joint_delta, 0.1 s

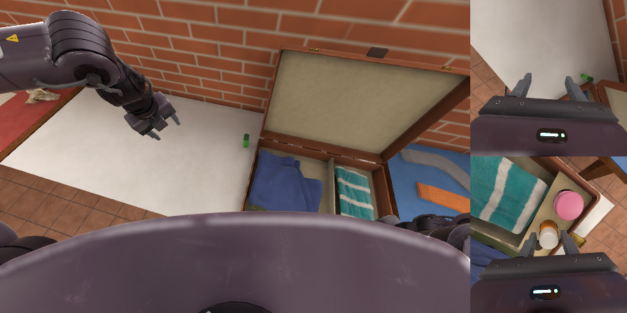R joints 84 131 -124 118 -53 -13 -37, 119 -502 98, 0 0 -100, -95 -32 0, 49. L joints 125 53 -116 125 -75 4 18, 452 204 336, 27 -1 -96, 60 -78 17, 69. Torso joints 822. Base. Camera 119 -5 735, 49 -2 -87, -4 -100 0

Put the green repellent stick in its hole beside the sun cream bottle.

R492536571540432514518500 L496500497500503495500500 T503 B500500500
